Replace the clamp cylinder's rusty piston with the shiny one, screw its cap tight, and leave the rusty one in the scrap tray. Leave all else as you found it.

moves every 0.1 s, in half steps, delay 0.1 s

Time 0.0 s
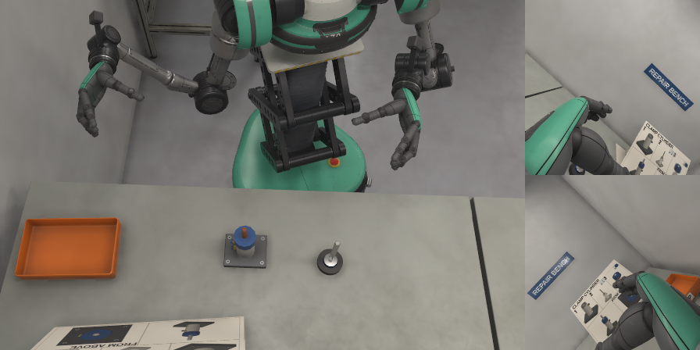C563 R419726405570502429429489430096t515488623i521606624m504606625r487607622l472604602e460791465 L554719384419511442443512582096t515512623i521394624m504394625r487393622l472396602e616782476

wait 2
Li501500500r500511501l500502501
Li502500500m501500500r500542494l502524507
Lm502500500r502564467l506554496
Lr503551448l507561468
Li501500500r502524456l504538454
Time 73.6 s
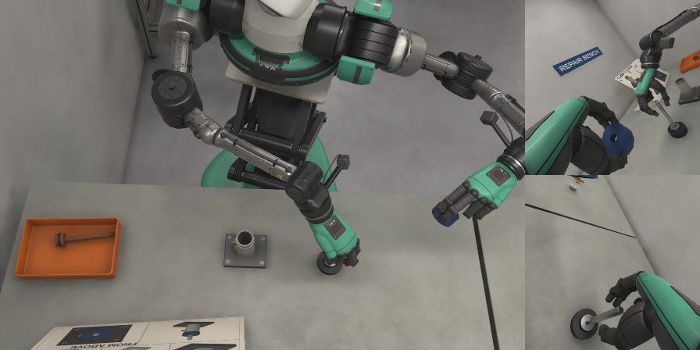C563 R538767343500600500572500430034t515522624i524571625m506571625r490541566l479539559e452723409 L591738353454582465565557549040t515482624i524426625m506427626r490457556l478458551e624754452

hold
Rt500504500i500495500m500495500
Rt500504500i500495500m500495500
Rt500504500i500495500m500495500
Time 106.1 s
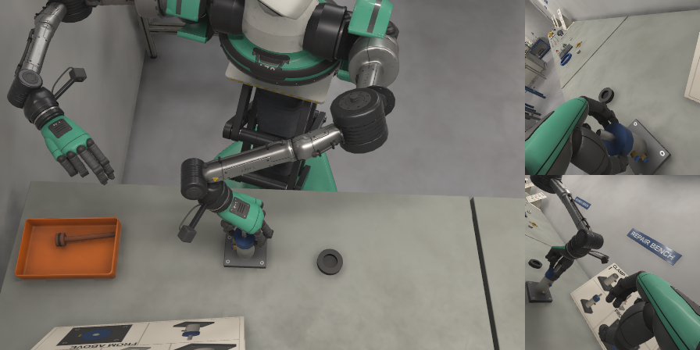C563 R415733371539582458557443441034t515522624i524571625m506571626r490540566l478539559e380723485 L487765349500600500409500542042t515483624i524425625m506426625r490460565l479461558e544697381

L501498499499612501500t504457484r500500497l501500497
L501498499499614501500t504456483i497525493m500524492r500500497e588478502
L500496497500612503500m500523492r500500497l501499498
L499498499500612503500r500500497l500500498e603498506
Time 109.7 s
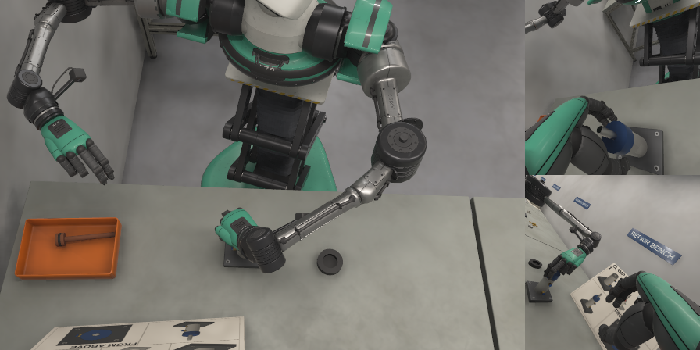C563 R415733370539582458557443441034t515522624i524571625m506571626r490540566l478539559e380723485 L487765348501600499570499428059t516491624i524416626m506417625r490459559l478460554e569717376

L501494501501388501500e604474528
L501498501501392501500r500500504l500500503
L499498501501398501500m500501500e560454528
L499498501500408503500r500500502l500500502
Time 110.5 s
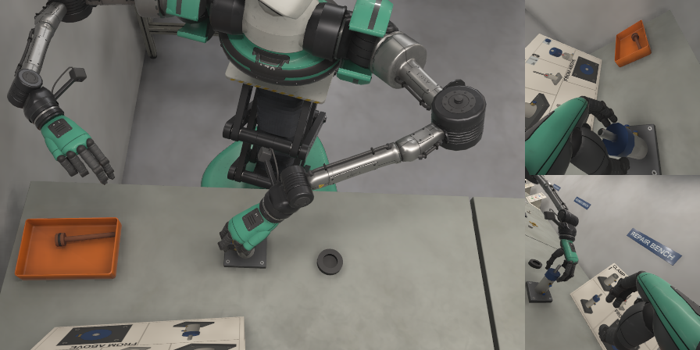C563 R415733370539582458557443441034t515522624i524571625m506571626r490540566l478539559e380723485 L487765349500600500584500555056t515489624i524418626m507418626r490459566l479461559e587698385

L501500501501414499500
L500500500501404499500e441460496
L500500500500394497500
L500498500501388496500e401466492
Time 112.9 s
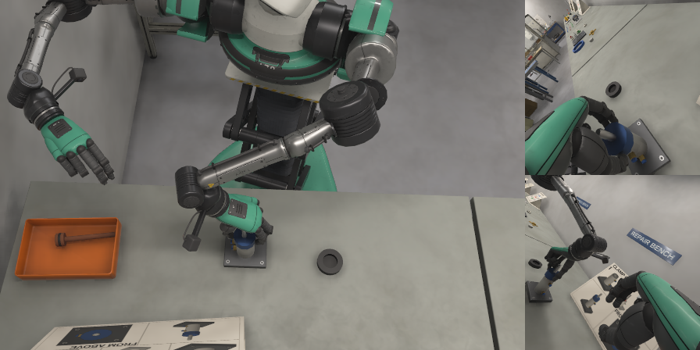C563 R415733370539582458557443441034t515522624i524571625m506571626r490540566l478539559e380723485 L487765349501600500401501512045t515484625i524424626m507424626r490459566l479461559e537696383

L500500500500524503500t500492499i500504499m500504499
L500500500501546501500t502473494i499512497m499512496r500500498l500500498
L500500500500576500500t503458486i498520495m499520493r500500497
L501498501499598501500t504455483i497522494m499522492l501500497e561464503
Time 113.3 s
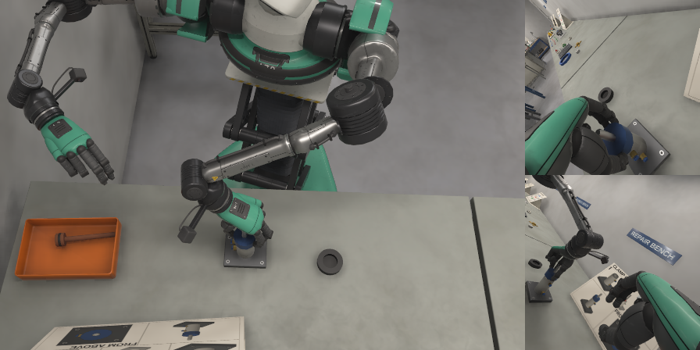C563 R415733370539582458556443441034t515522624i524571625m506571626r490540566l478539559e380723485 L487765349500600500410500543041t516482624i524426625m506425625r490459564l478461558e542693383

L501498501499610501500t504454482i497524493m499524491r500500497
L503498500499614501500t503455482r500500497l501499498e586474503
L501498499500614503500l500499498
L501498499500614503500m501523491r500500497l500500498e603494506
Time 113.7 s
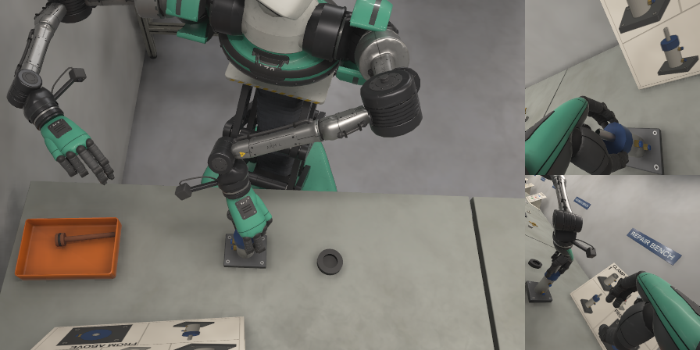C563 R415733370539582458557443441034t515522624i524571625m506571626r490540566l478539559e380723485 L487765349500600500469500595040t517482624i523426625m505426625r490459561l479460555e559687383

L500498500499612504500l500500498
L500496500499612504500r500499497l500499498e602518511
L500496500499608504500
L500496500499602504500
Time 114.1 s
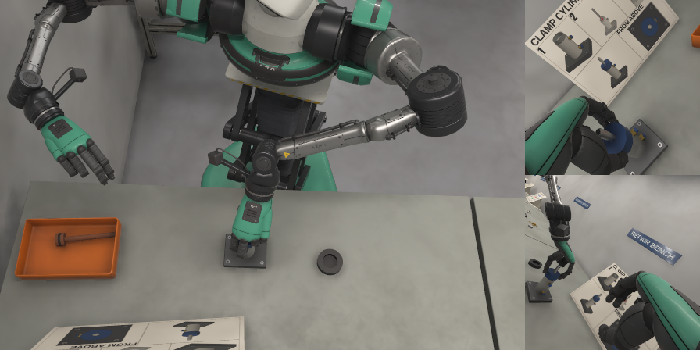C563 R415733370539582458557443441034t515522624i524571625m506571626r490540566l478539559e380724485 L487765349501600500547500588040t516482624i524426625m506426625r491459558l479459553e579691385

L499496499499592504500t502455481r499499498l500499498
L499496499499584504500
L499494496499578504500
Re500498500 L499494496499580501500e516578485
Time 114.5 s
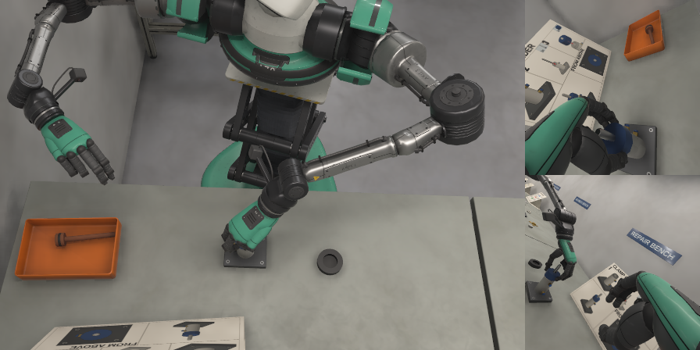C563 R415733370539582458557443441034t515522624i524571625m506571626r490540566l478539559e380724485 L487766349501600500590499544040t515482624i524426625m506426625r490458556l478458551e588699385

L500496494499584501500
L500496494500588503500
L499496496500598503500
L499496496500608503500
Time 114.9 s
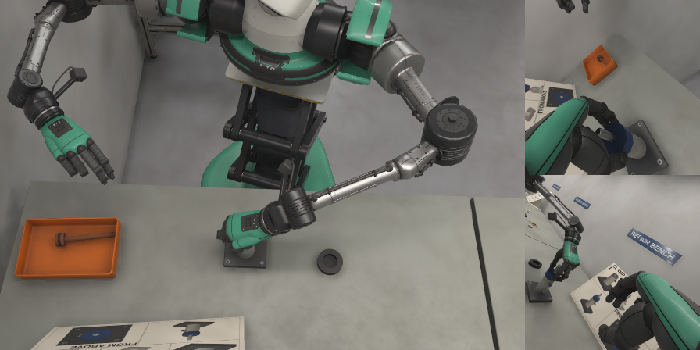C563 R415733371539582458557443441034t515522624i524571625m506571626r490540566l478539559e380723485 L487766349501600499598499481040t516482624i524426625m507426625r490458556l478458551e584713380

L499498496500614503500
L500498497500614503500e394518477
L499498499501614501500
L499500499500606500500
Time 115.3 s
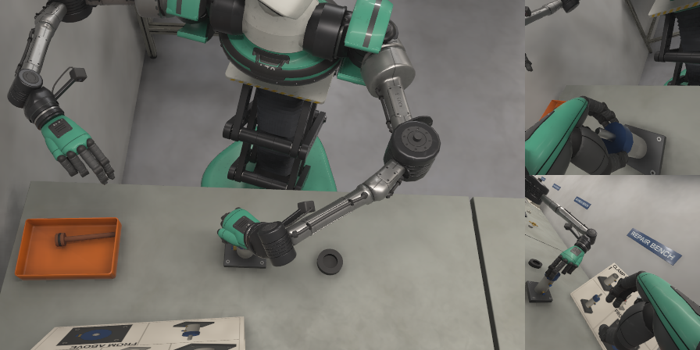C563 R415733371539582458557443441034t515522624i524571625m506571626r490540566l478539559e380723485 L487765349499600499553500415040t517481624i524426625m507425625r490458556l478458551e564719375

L499498499501580499500t501456482r500499500e408496502
L499498499501548499500
L499498499501522499500
hold
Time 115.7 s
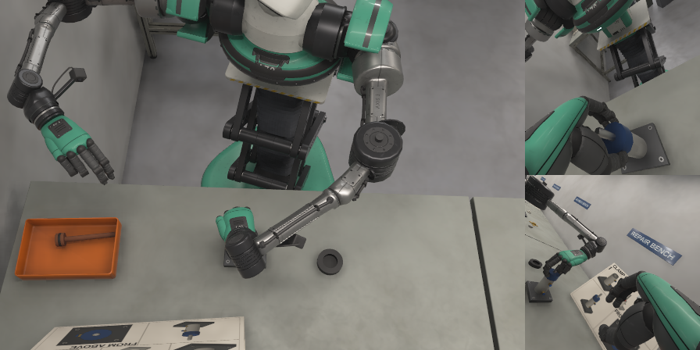C563 R415733370539582458557443441034t515522624i524571625m506571626r490540566l478539559e380723485 L487765349499600500515500401040t517481624i524426625m507425625r490457556l478458551e551718376

hold
Lt500460486i497522494m499522492
L500498500499498499500t499481496i499510498m500510497
L500498500499494499500t500501500i500499500m500500501
L499498499501490499500m500499500
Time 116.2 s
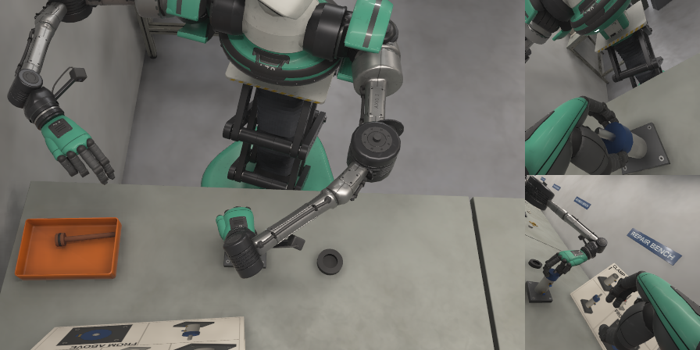C563 R415733370539582458557443441034t515522624i524571625m506571626r490540566l478539559e380723485 L487765349499600499515499401042t516482624i524425625m507425626r490457556l478458551e552718375

L499500499501470499500t500501500i500498500m500499500
L501500499501446499500t500501500i500499500m500499499
L503498497501418499500t500503500i499497500m500497500e586498500
L503498497501398499500t500508500i499492500m500493500r500502504l500502504
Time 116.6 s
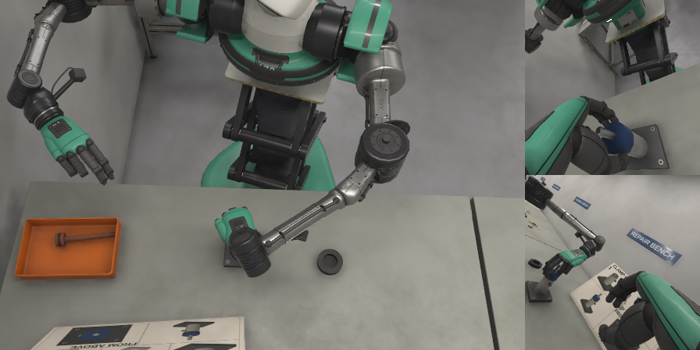C563 R415733370539582458556443441034t515522624i524571625m506571626r490540566l478539559e380723485 L486765349500600500542500409047t516484624i525422626m507423626r490457556l478458551e562719375

L503498500501388499500t499506500i499492500m500494500r500501504l500501503e614486518
L503498503501388501500t499503500i500496500m500498500r500502507l501502506
L503496503501390501500t499499500i500501500l500501503
L500498503501392501500i500504500r500500504l500500503e569462528
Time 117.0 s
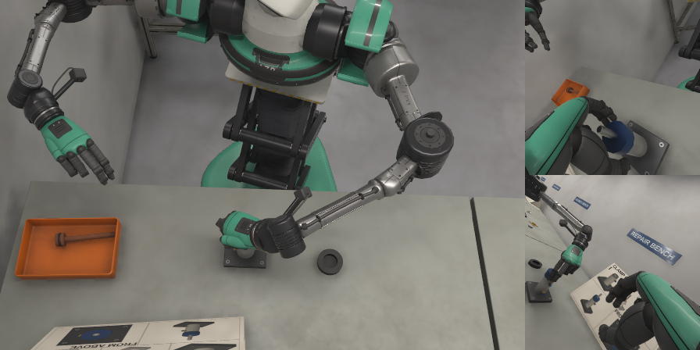C563 R415733370539582458557443441034t515522624i524571625m506571626r490540566l478539559e380723485 L487765348500600499594499465059t516490624i524415626m507417626r490459562l478460556e583715380

L499498501501400501500r500500502l500500502e545440526
L500498503501410501500m500500499r500500502
L500500503501416499500
L500500503501418499500r500500501l501500501
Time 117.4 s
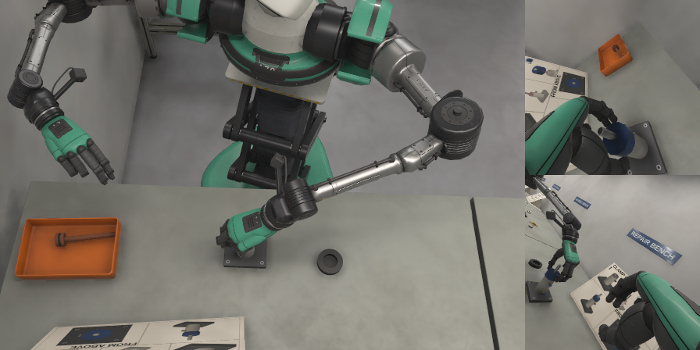C563 R415733370539582458557443441034t515522624i524571625m506571626r490540566l478539559e380724484 L487765348500600500594500534055t515489624i524418626m507418625r490460565l478460558e589704384

L500500503501418499500r500500501e482478498
L501500501500410497500
L501500501500398497500
L500502500500390497500
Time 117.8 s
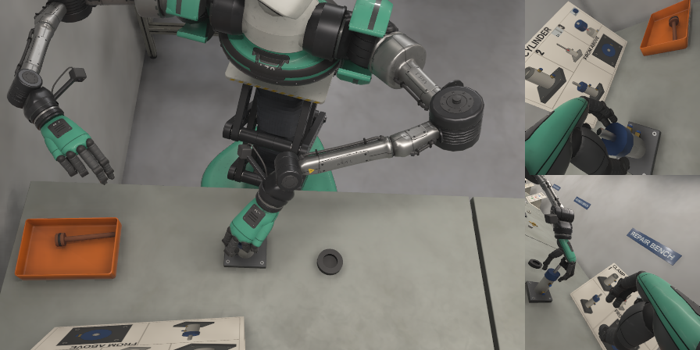C563 R416733370539582458557443441034t515522624i524571625m506571626r490540566l478539559e380723485 L487765349500600501556500583056t515489624i524418626m507418625r490460566l479460559e583699383

L499500499500386497500e403474482
L500500500501386496500
L501500501500386494500
L501502501501386496500e393506492
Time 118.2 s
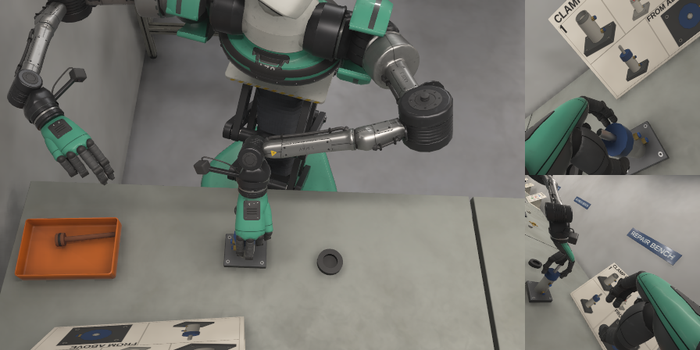C563 R415733370539582458557443441034t515522624i524571625m506571626r490540566l478539559e380723485 L487765349498600500479499598056t515489624i524418626m507418625r490460566l479460559e564696380

L500500503501386496500
L500500503503386494500e405512505
L500500503503386494500
L500500503503404497500e436520506
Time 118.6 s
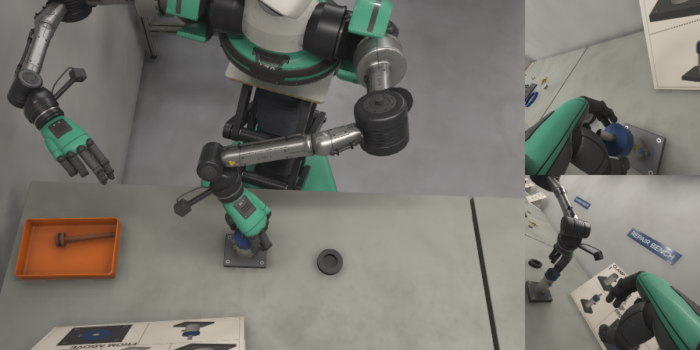C563 R415733370539582458557443441034t515522624i524571625m506571626r490540566l478539559e380724484 L487765349499600499414500551056t515489624i524418626m507418625r490460566l479460559e545699380

L499500504503432497500e456508509
L500500503501462499500
L501500501501484499500
hold
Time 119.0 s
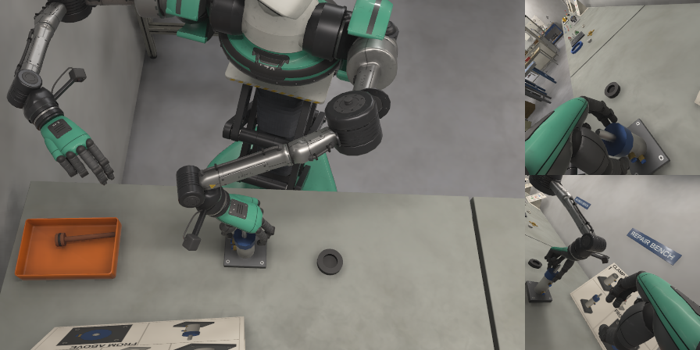C563 R415733370539582458557443441034t515522624i524571625m506571626r490540566l478539559e380723485 L487765349500600500401500510056t515489624i524418626m507418625r490460566l479460559e539701381

hold
hold
L500498500499502501500t500495500i500505500m500505500
hold
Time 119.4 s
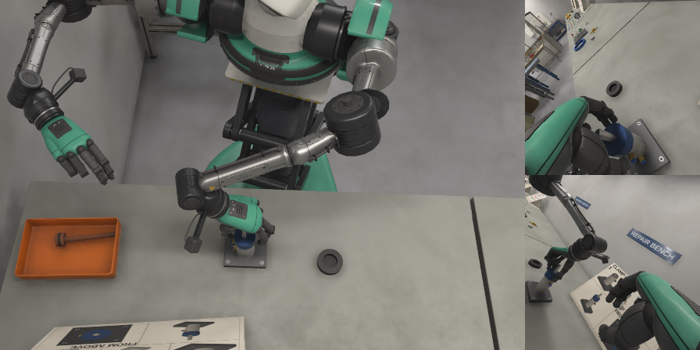C563 R415733370539582458557443441034t515522624i524571625m506571626r490540566l478539559e380723485 L487765349500600500400500510055t515489624i524418626m507418625r490460566l479460559e539701381

L501498501500502500500t500495500i500505500
L501500501500504500500t500496500i500506500m500505500
L500500500500504500500t500501500
L500500500500506500500i500501500m500504501e499492501
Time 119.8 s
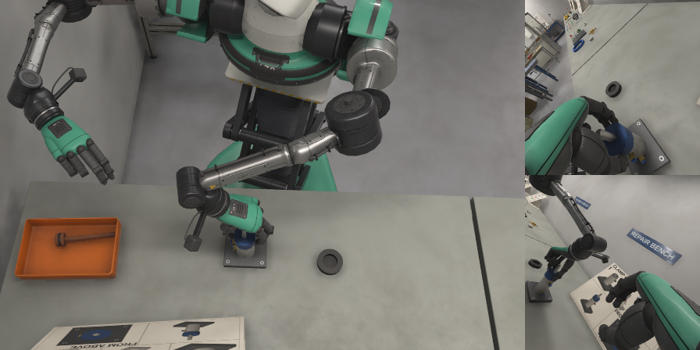C563 R415733370539582458557443441034t515522624i524571625m506571626r490540566l478539559e380723485 L487765349500600500401500512045t515485625i524425626m507424625r490460566l479460559e539700381

L499500501500524500500t500492499i500505499m499503499e506486503
L499500501500546500500t502473494i499513497m499510497r500500498l500500499
L500500500500576500500t503458487i498522494m499519493r500500497l500500497
L500498500500600503500t504455483i497525493m500521492e561466500
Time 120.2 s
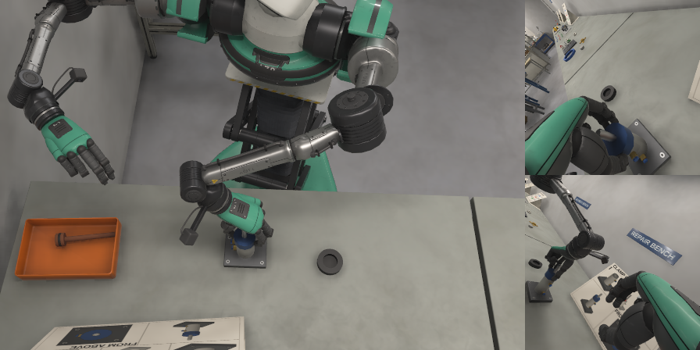C563 R415733370539582458557443441034t515522624i524571625m506571626r490540566l478539559e380724484 L487765349500600500406500534042t516483624i524425626m506426625r490460565l479460558e544697381

L500498500500610503500t504455483i497527492m500522492r500500497
L500498500499612501500r500500497l501499498e586474503
L500498500499614501500l501499498
L500498500500614503500t505455482r500500497l501499498e605496508
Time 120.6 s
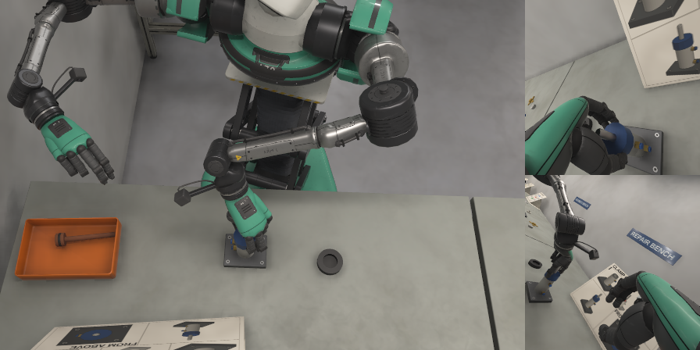C563 R416733370539582458557443441034t515522624i524571625m506571626r490540566l478539559e380723485 L487765349501600500459500591040t515482624i525426625m506427625r490460561l479460555e561692381

L500498500500612503500l500500498
L499498501500612503500r500499497l500500498e602518513
L499498501499608504500
L499498501499602504500r500499498l500499498
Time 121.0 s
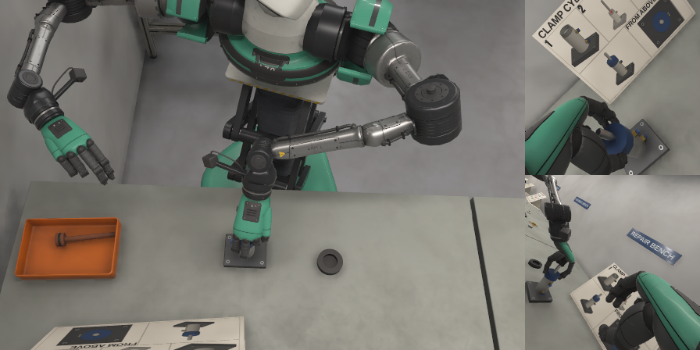C563 R416733370539582458557443441034t515522624i524571625m506571626r490540566l478539559e380723485 L487765349501600500538500592040t515482624i525426625m506427625r490459558l479459553e581695384

L500496500500592503500e551528510
L500496500500586503500
L499496499500582503500r499499499
L499496499500582503500
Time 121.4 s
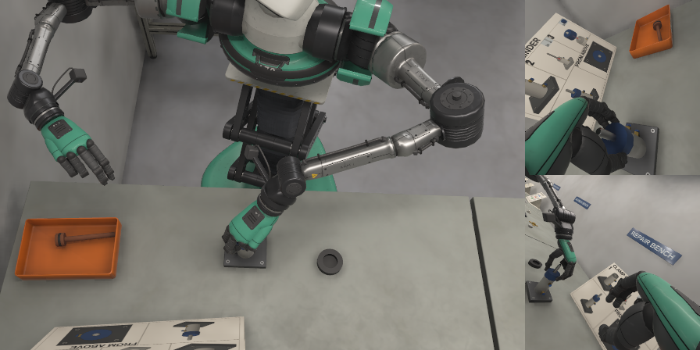C563 R415733370539582458557443441034t515522624i524571625m506571626r490540566l478539559e380724485 L487766349501600500587499549040t515482624i525426626m506427625r490459557l478458551e589702384

L501496499499584501500
L501498499499590501500
L500498500499602501500
L500498500500610503500e428540472
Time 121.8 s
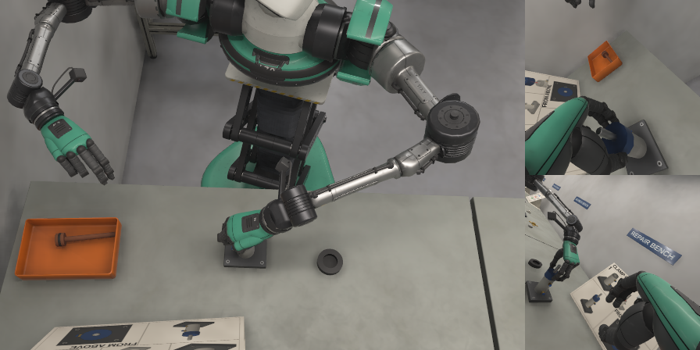C563 R415733370539582458557443441034t515522624i524571625m506571626r490540566l478539559e380724485 L487766349501600500599499488040t516481624i525425626m506427625r490458556l478458551e584713380

L501500499500614503500
L500500500499614501500e392518477
L500500500500614500500i495528491r500499499
L501500501500604500500e384500492
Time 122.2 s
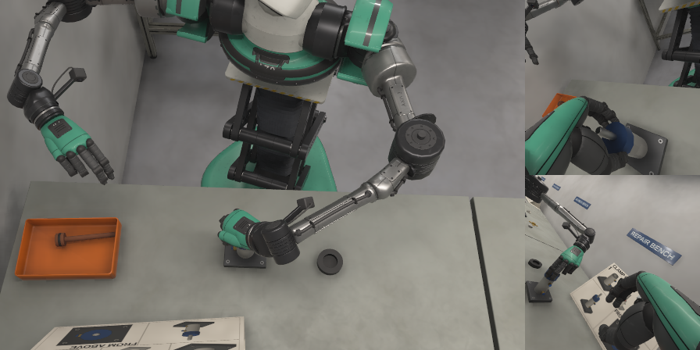C563 R415733370539582458557443441034t515522624i524571625m506571626r490540566l478539559e380723485 L487766349499600499560500420040t517481624i525425626m506426625r490458556l478458551e563718375

L503500500501576499500
L503500500500546497500
L503500500500522497500
hold
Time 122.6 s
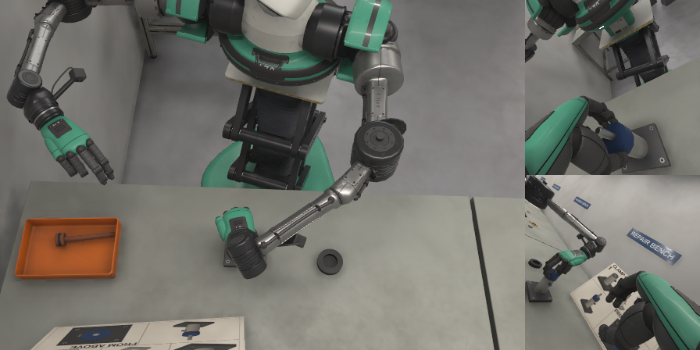C563 R415733370539582458557443441034t515522624i524571625m506571626r490540566l478539559e380723485 L486765349499600500516500401040t517481624i523425626m506427625r490457556l478458551e551717376

hold
L501500499499498499500t502462486i498525493m500519493
Lt500483497i499511498m500508498
L501500499500496500500t500501500i500499500m500500501
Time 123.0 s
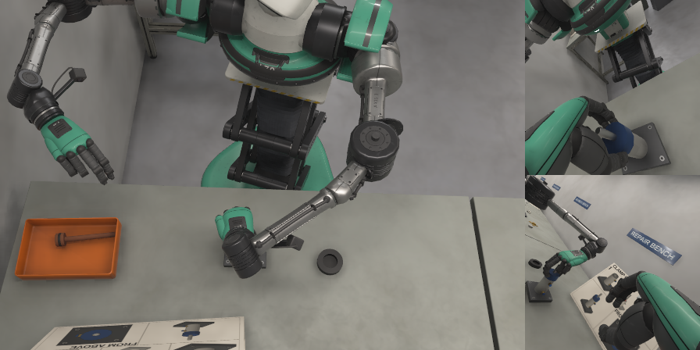C563 R415733370539582458557443441034t515522624i524571625m506571626r490540566l478539559e380723485 L486765349500600500515500401041t516481624i523425626m506427625r490457556l478458551e551717376

L501500499500490500500m500499500
L501500499500470500500t501501500i500498500m500498500
L501500499501446499500t501502500i499498500m500498499
L503498497501420499500t501504500i499496500m500496500r500500501e585496502
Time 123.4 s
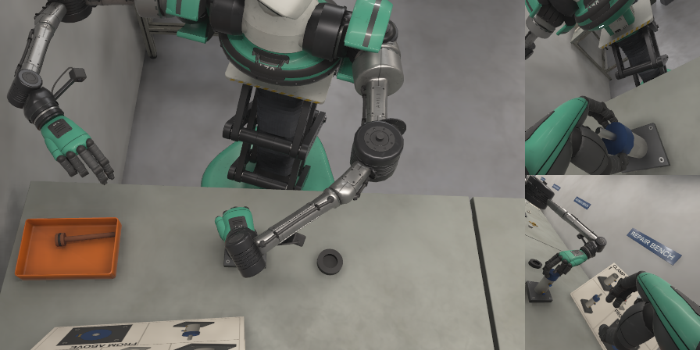C563 R415733370539582458557443441034t515522624i524571625m506571626r490540566l478539559e380723485 L486766349500600499530499404046t516484624i523422626m505424626r490457556l478458551e557718375

L501498499500400500500t500508500i500493500m501492500r500501502l501502503
L503496500500388500500t499505500r500502506l500502505e617486518
L503496500501386501500t499502500i501497500m501497500r500501504l500501504
L501496501501386501500t499499500i501501500m500501500l500501502e594464532
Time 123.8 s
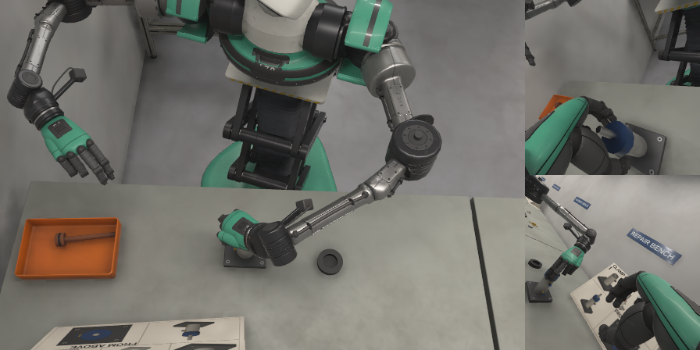C563 R415733370539582458557443441034t515522624i524571625m506571626r490540566l478539559e380723485 L487766348501600499585499448059t516490624i523415626m506416626r490459560l478460554e578715378

L499498501501390501500t499498500i501503500r500502503l500500502e570444533
L499496504501400501500r500502504
L500498503501412501500
L500498503500418500500r500500502l501500502e504440518
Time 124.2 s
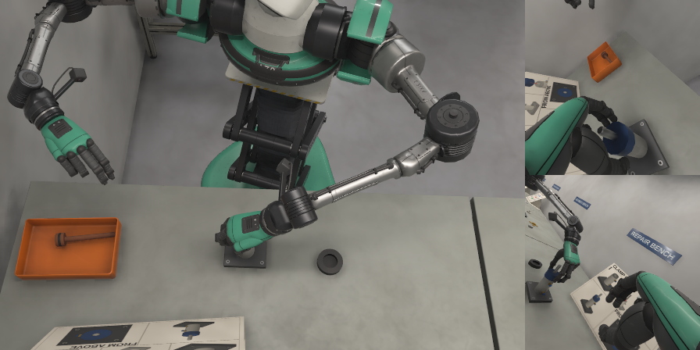C563 R415733370539582458557443441034t515522624i524571625m506571626r490540566l478539559e380723485 L487765349501600501598499520056t515489624i524418626m506418626r490461564l478460557e588704384

L500500503500422500500r500499501
L500500503500422500500r500499501e483472502
L500500503500414497500r500499501l500500501
L500500500500400497500
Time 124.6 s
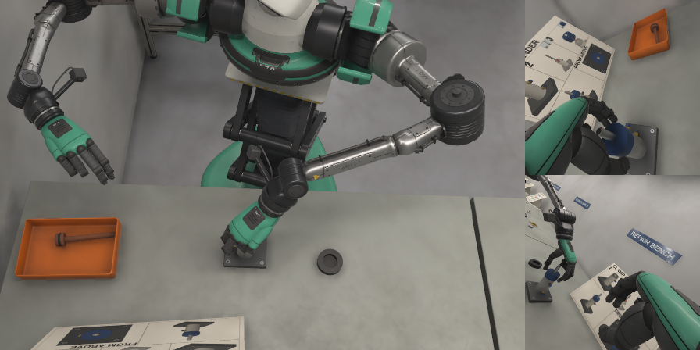C563 R415733370539582458557443441034t515522624i524571625m506571626r490540566l478539559e380724485 L487766349500600501571500571055t515488624i524418626m506418626r490460566l479461559e585697385

L500498500500392497500
L500500500500388497500e406474485
L500500500501386496500
L500500503501386496500e390488492
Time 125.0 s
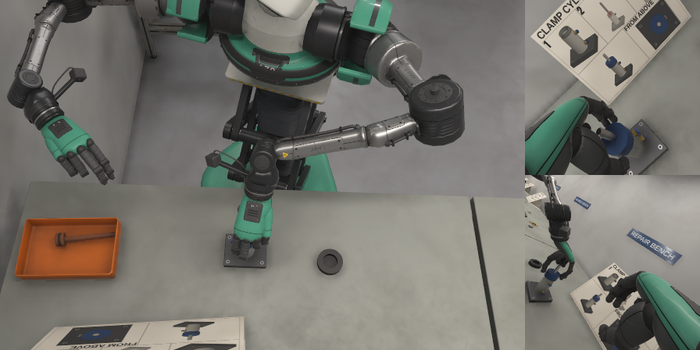C563 R415733370539582458557443441034t515522624i524571625m506571626r490540566l478539559e380723485 L487765348499600500501500600055t515488624i524418626m506418626r490460566l478461559e568692382

L500502503501386496500
L500500503501386496500
L500500503501386496500e408524500
L500500503501388496500
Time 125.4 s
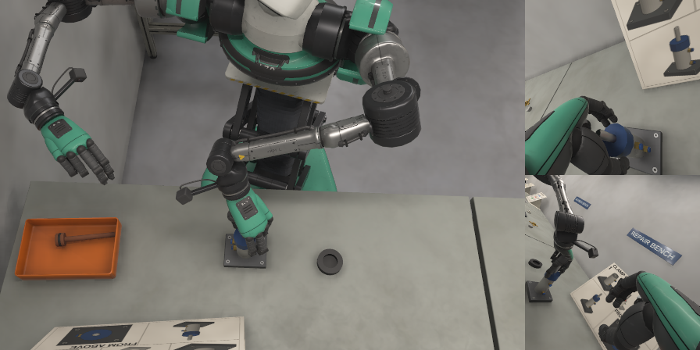C563 R415733370539582458557443441034t515522624i524571625m506571626r490540566l478539559e380723485 L487765349499600499428499569055t515488624i524418626m506418626r490460566l478461559e548694381

L500500503503402497500
L499500504503428497500
L500500503501458499500
hold
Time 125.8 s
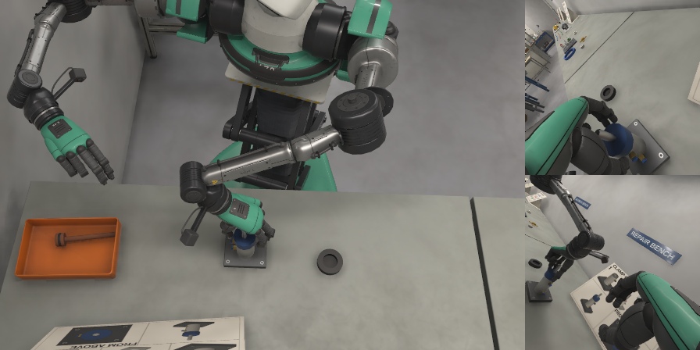C563 R415733370539582458557443441034t515522624i524571625m506571626r490540566l478539559e380723485 L487765349500600499401500514055t515488624i524418626m506418626r490460566l478461559e539700381

L501500501500496500500
hold
L500500500
Lt500495500i500505500m500505500
L500498500500502500500
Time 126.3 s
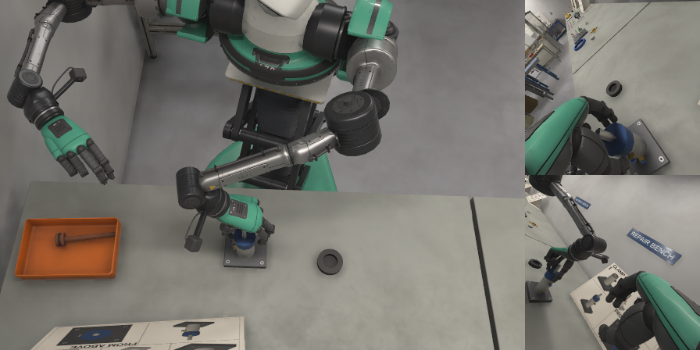C563 R415733370539582458557443441034t515522624i524571625m506571626r490540566l478539559e380723485 L487765349500600499400500509055t515488624i524418626m506418626r490460566l478461559e539701381

L500498500500504500500i500505500m500505500
Lt500501500i500506500m500506500
L500500500500502500500i500506500m500506500
L501500501501502501500i500501500m500506500
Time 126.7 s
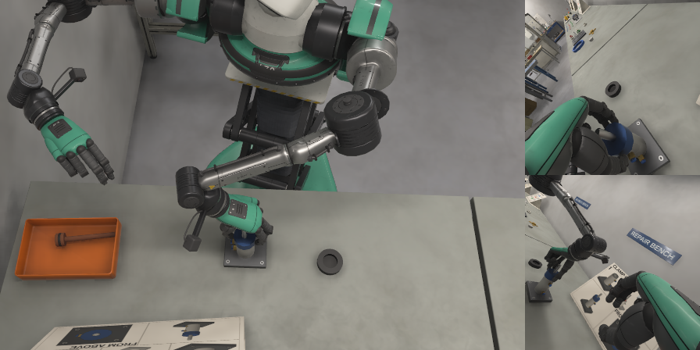C563 R415733370539582458557443441034t515522624i524571625m506571626r490540566l478539559e380723485 L487765349500600499401500511046t515486625i524425626m506425626r490460566l478461559e539701381

L500500500501512501500t501484498i499508498m500507498r500500499
L499500501500532500500t502466492i498516496m500514495r500500497l501500498e511482503
L499500501499558501500t504453483i497524493m499521491
L500498500499586501500r500500497l501500497
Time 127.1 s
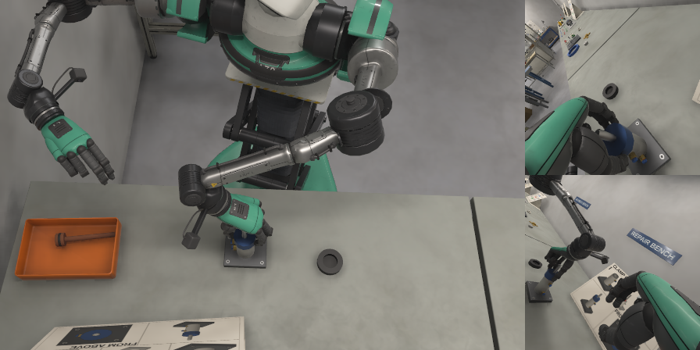C563 R415733370539582458557443441034t515522624i524571625m506571626r490540566l478539559e380723485 L487765349500600500404500527041t516483624i524426625m506427626r490460564l479461558e542697381

L501498499499606501500t504455483i497527492m500523491r500500497e569468500
L501498499499612501500l500500498
L500498500500612503500r500500497l500500498e590476505
L499498499500614503500
